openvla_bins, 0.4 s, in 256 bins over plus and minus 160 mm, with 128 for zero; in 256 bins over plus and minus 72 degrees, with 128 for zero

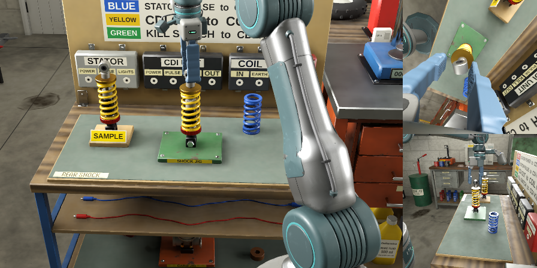R -31 -162 1297, 1 86 52, -19 -51 84, 48. Base. Camera 777, 0 -85 -52

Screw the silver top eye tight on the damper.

117 132 120 127 55 84 135 128 128 128
